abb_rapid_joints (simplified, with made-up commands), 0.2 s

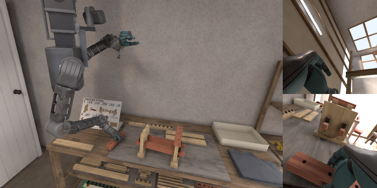R joints -21 13 -42 99 -47 -66 109, 296 -90 69, 18 18 -97, 71 -70 0, 39, tips 15 19 124, 24 72 125, 7 73 125, -10 43 56. L joints 120 14 -95 110 -33 -27 84, 391 -264 851, 69 -72 0, 64 61 -47, 22, tips 16 -21 124, 15 -72 125, 7 -43 74, -10 -40 66. Torso joints 590. Base. Camera 149 -1100 842, 31 89 -34, 95 -32 4
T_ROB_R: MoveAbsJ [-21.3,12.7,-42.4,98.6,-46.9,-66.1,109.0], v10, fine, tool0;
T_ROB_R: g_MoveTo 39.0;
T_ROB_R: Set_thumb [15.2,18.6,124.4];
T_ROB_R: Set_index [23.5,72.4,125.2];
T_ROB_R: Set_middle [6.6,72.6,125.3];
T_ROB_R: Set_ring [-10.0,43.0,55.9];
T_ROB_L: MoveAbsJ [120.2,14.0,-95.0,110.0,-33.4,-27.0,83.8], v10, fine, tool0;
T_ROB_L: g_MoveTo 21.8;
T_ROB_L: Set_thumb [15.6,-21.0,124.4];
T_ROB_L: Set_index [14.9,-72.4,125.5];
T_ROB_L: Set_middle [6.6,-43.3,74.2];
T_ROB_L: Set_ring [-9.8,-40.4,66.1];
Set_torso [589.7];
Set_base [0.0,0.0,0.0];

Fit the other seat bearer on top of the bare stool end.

T_ROB_R: MoveAbsJ [-22.5,13.5,-42.3,104.0,-45.9,-69.0,106.0], v150, fine, tool0;
T_ROB_R: g_MoveTo 23.9;
T_ROB_R: Set_thumb [16.5,36.6,120.7];
T_ROB_R: Set_index [22.5,62.9,123.4];
T_ROB_R: Set_middle [6.3,64.0,122.1];
T_ROB_R: Set_ring [-9.9,42.2,56.3];
Set_base [0.1,0.0,0.0];
